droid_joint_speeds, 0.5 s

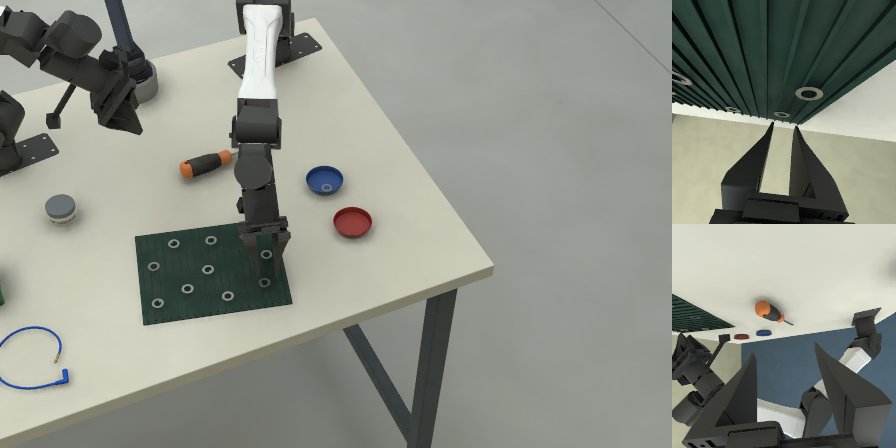R joints 50 -42 145 26 78 -16, 207 -85 121, 33 72 -61, -93 35 -8, 75. L joints 34 52 59 24 98 8, 581 -34 30, 66 -27 -70, 38 92 0, 26. Camera 1582 -594 1398, -55 39 -74, 55 83 2

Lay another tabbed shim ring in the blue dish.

[0.00, 0.00, 0.00, 0.00, 0.00, 0.00, 0.00, 0.02, 0.03, 0.01, -0.04, 0.01, 0.01, 0.65]
